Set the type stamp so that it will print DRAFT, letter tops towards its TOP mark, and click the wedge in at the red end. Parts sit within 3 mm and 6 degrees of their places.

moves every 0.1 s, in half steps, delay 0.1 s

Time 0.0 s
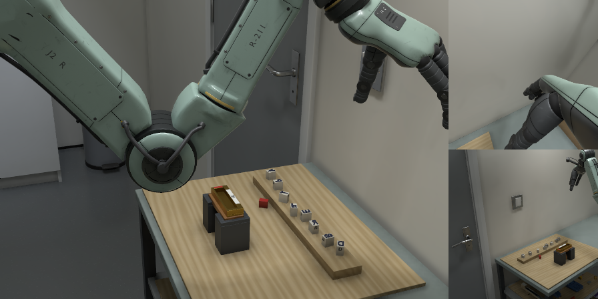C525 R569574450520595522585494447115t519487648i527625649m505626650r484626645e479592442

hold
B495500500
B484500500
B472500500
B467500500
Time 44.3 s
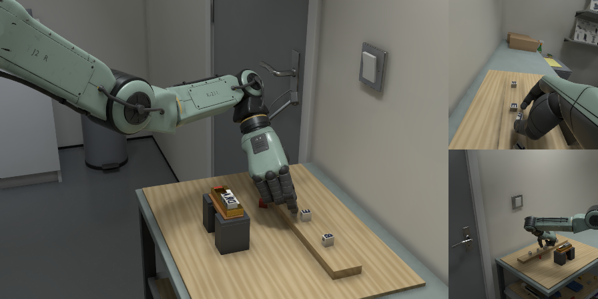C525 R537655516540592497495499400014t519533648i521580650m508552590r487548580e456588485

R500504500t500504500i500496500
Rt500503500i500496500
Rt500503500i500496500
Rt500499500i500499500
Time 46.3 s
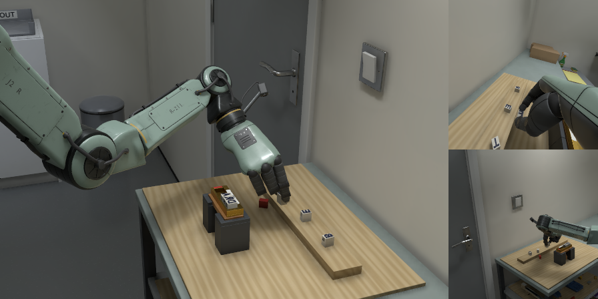C525 R530648513540591509534494406005t519539648i522574650m508554576r487551568e439609469

R467474484493448495500
R465472483493444493500
R463470483495440491500
R458466481495436491500
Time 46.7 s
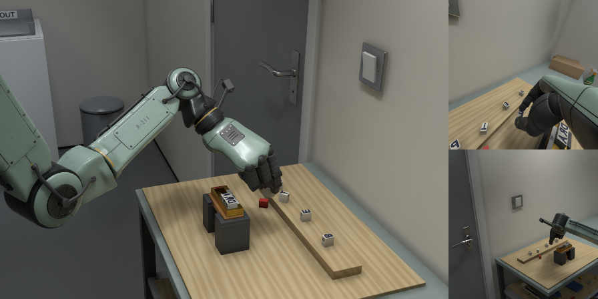C525 R522642510536591520567489426005t519539648i522574650m508554576r487551567e427619454

R457468480495432491500
R457476480496432490500
R458486481499434490500
R463494483500436492500
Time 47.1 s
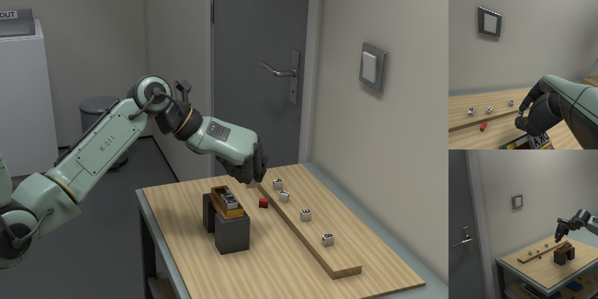C525 R513636507529590532593482468005t519539648i522574650m508554576r487551567e413625436

R467498484502442490500
R468500486503448492500t502509498i500491497
R472500487502452493500
R481500491503464494500
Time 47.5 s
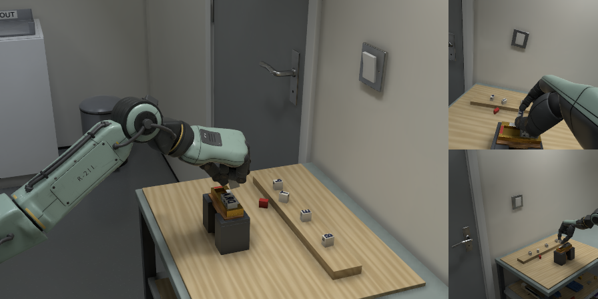C525 R505635504519589541597476506005t519539648i522574650m508554576r487551567e402625424

R487500495503480497500
R494500497501490499500
hold
hold
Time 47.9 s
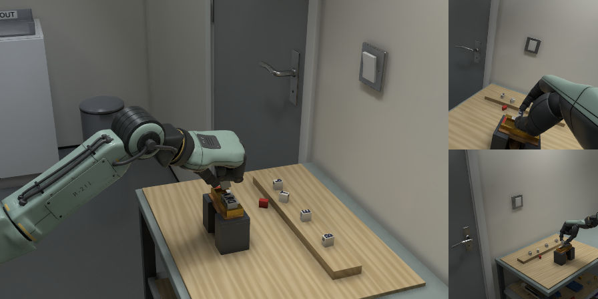C525 R501634502513588546592472527005t520539649i521573650m508554576r487551567e399625422

hold
hold
R500508500
R499514501
R497516500
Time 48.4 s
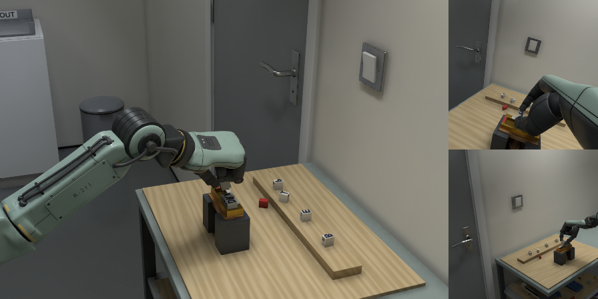C525 R501635502512588546592472528005t520539649i521573650m508554576r487551567e399625422

R499516499
R499514499
R500510500500500503500
R497506500498500504500
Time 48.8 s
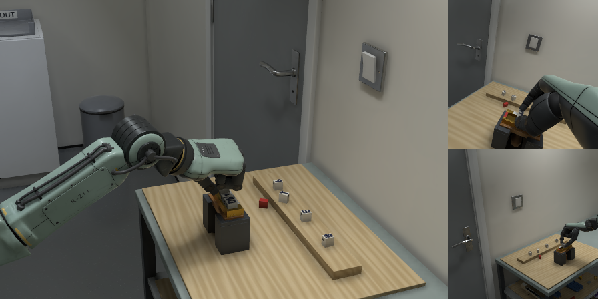C525 R501639502512588546592473528005t520539649i521573650m508554576r487551567e397625421

R496502498498500507500
R500502500497500514500
R506506500493500520500
R508508500492500521500
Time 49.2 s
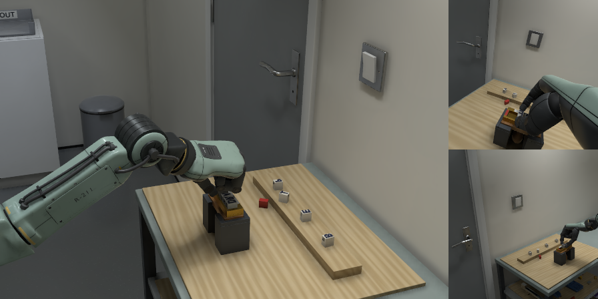C525 R500640502507589545593479529005t520540648i521574650m509554576r487551567e400625423

R508506500492500521500
R507502499495500515500
R506500497497500508500
hold
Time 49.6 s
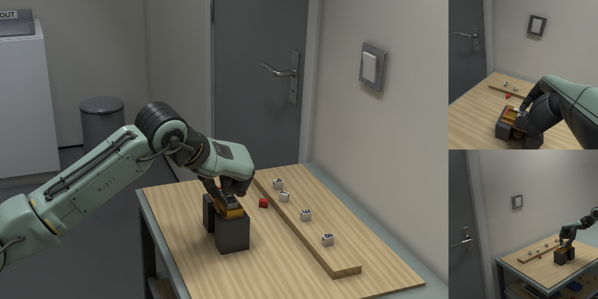C525 R501641502495591541595493529005t520540648i521574650m509554576r487551567e408625427

hold
hold
Rt501506498i501493498
Rt500502499i500497499
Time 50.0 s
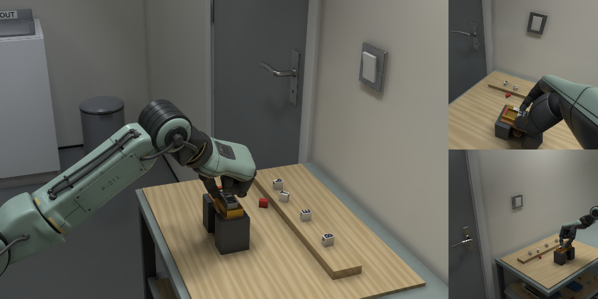C525 R502641502492591540596495529005t520540649i521574650m509554576r487551567e409625428

Rt500499500i500501500
hold
Ri500501500
Rt500499500i500501500
Rt500497500i499503500
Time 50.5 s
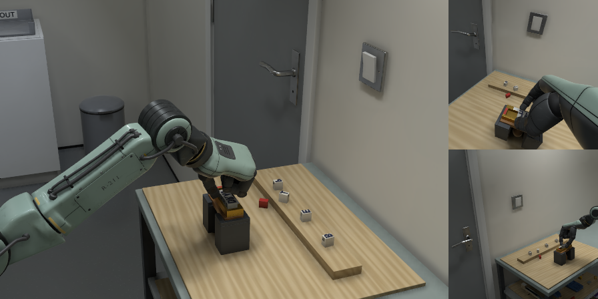C525 R502641502493591540596495529008t520538649i521576650m508554576r487551567e409625428

Rt500494500i499504500m500499503r500499503
Rm500498505r500497507
Rt500497500i500501500m500499509r500497508
R500498500r500498507
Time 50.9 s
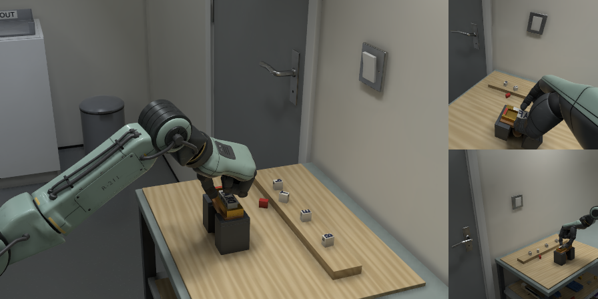C525 R502641502493591540596495529013t520534649i520579650m509553578r487551569e409625428

R500496500m499501505r500500505
R501492501500498500500m499500503r500500504
R505484506496490498500m500500503
R512478510492478497500r500500501
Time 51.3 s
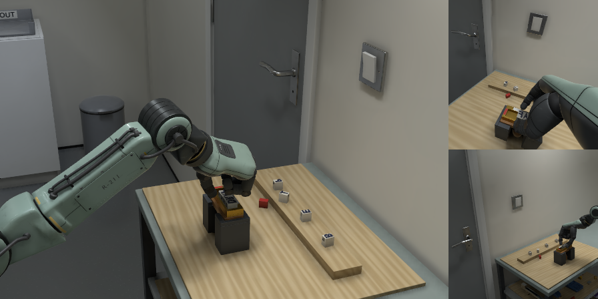C525 R502640502492591540595495530015t520532649i520580650m508553586r487548579e409625428

R520484519487460495500m500500502
R528492528482446492500
R533496530481440488500
R531496531482438486500m500500501
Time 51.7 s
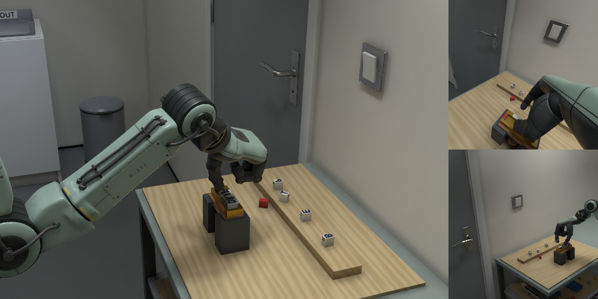C525 R506637505487595528583495555015t520532649i520580650m508552589r487548580e422624434

R528498531484436482500
R527498530485436481500
R526498528490436480500
R527498527491436478500
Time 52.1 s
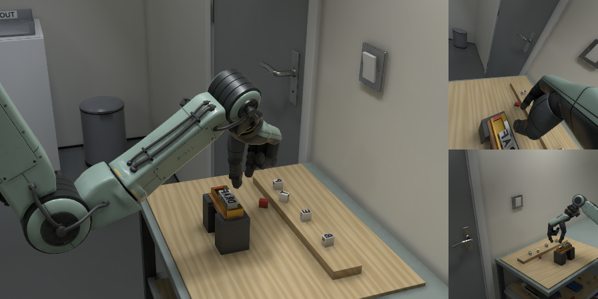C525 R512637511490599509547497588015t520532649i520580650m508552590r487548580e438618442

R527498527495436477500
R526498525497436476500
R526500522500438476500
R526500522504438478500
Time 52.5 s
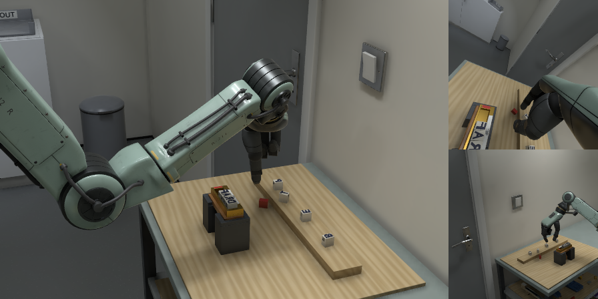C525 R519637517505600502499498600015t520532649i520580650m508552590r487548580e450612449

R527500521507436478500
R526502520508436476500
R527514518511438479500
R527526518514438482500
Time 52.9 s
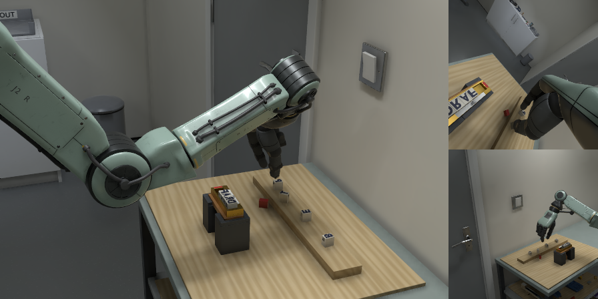C525 R525637522519597512452499588015t520532649i520580650m508552590r487548580e460605453

R526534517515444484500
R523540514513452488500
R519538509510462491500
R514524506507474493500
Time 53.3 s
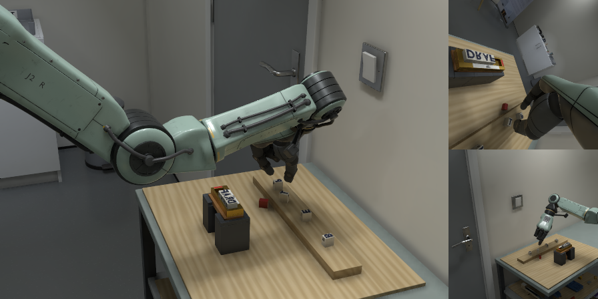C525 R531644526521593531420499560015t520532649i520580650m508552590r487548580e469596457

R506514503504486496500
hold
hold
R501500499499500499500
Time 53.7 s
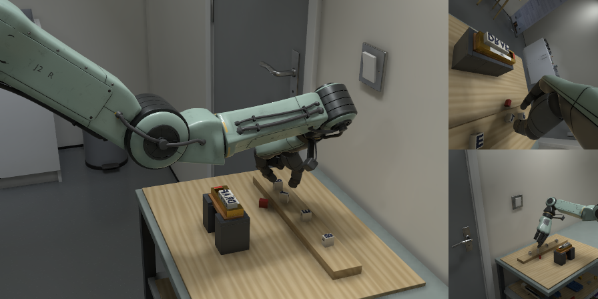C525 R533648528520591537413499548015t520532649i520580650m508552590r487548580e473591458

hold
hold
hold
R500500503
R501502504
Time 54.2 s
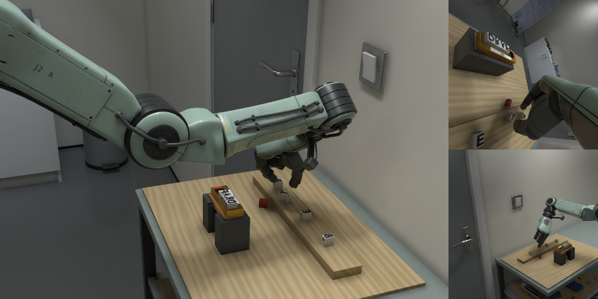C525 R533648527520591537413500548015t520532649i520580650m508552590r487548580e473591458

R504512507501500499500
R505524509
R504534507
R503536503t500502500i500498500
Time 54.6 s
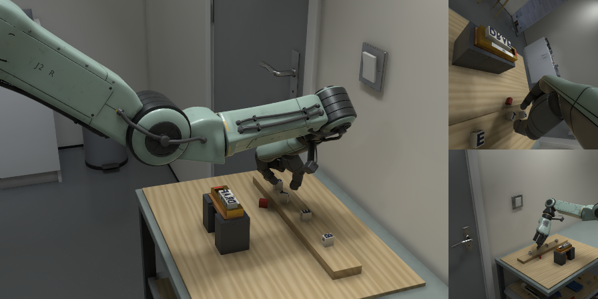C525 R534651529521590537413500548015t520532649i520580650m508552590r487548580e474590459

R501526501t500505500i501494500
R500514500
R500506500t500504500i501494500
Rt500504500i500497500
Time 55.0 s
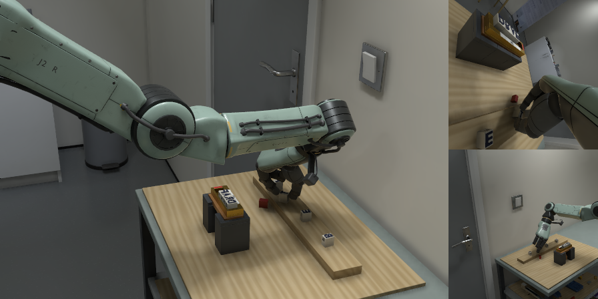C525 R534657529521590537413500548008t520536649i521575650m508552590r487548580e476588460

Rt500502499i500497499
Rt500505498i500493497m500500497r500501498
Rt501509497i502490496m500499496r500500496
hold
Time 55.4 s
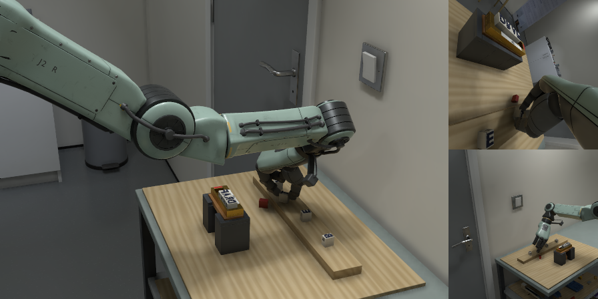C525 R534657529521590537413500548006t520537648i521572650m508552588r487549578e476588460

Ri501492498m500500496r500500497
Rm500500496r500500497
Rm500500496r500500497
R500496500m500500496r500500497
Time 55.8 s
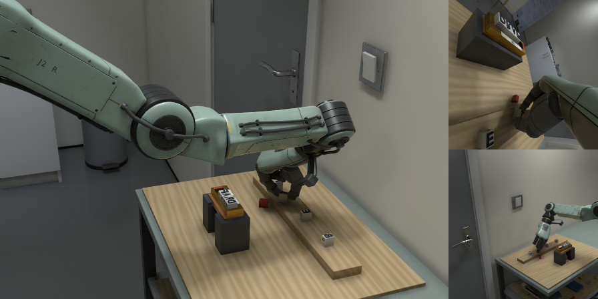C525 R534657529521590537413500548005t520538648i521572650m508552583r487549574e476588460

R499492499m500500496r500501497
R494486497501510501500
R489480494501520501500m500500497r500501497
R483478491501528501500
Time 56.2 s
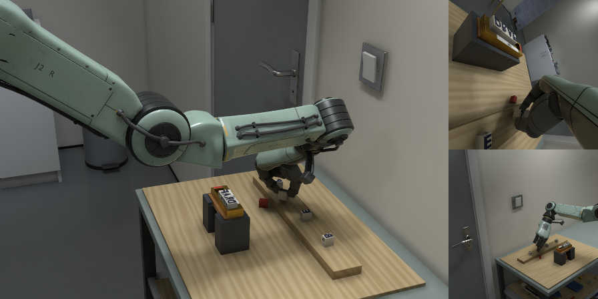C525 R534655529521590537414499551005t520538648i521572650m508552579r487549571e474590459

R479480489503534503500m500501498r500501498
R478484488504538504500
R479484489504540504500m500502499r500502499
R475482487506544503500
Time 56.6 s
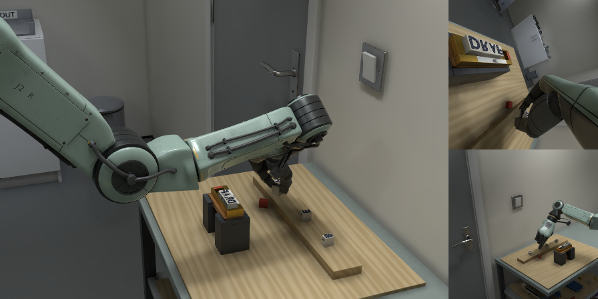C525 R529651526529590531432497573006t520538648i521572650m508553577r487551568e462603453

R474480486506548503500
R470478484506552503500
R468476483507558502500
R465474483507562502500
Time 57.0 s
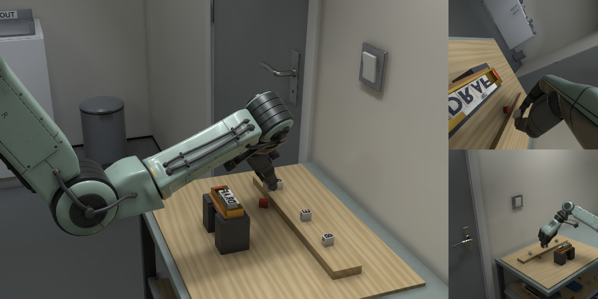C525 R525646523536590524458493591006t520538648i521572650m508554576r487552568e446614446

R465472483508564500500
R465472483507564499500
R467474481507562499500
R470476484507558499500
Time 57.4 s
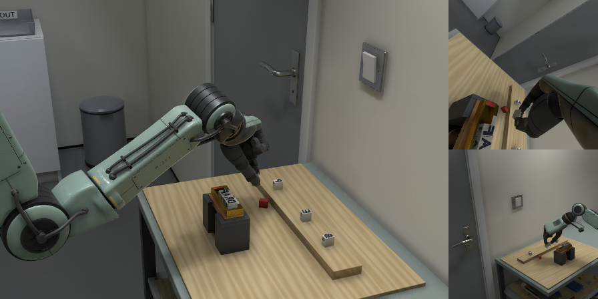C525 R517641519543590509505487599006t520538648i521572650m508554576r487552568e428622440

R471478486506558497500
R471484486504558496500
R471488486506556495500
R472492485505554493500
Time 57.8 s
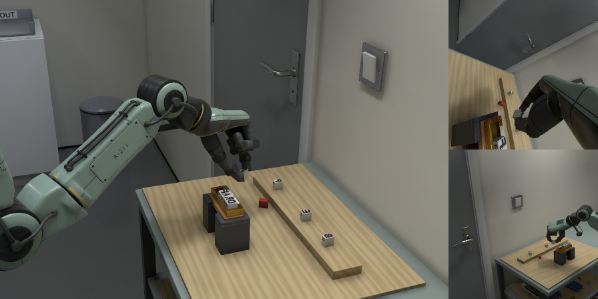C525 R511636515545589494547482586006t520538648i521572650m508554576r487552568e417624437

R472498485503554494500
R474500486502556496500
R474502486502560496500
R472502485502562493500
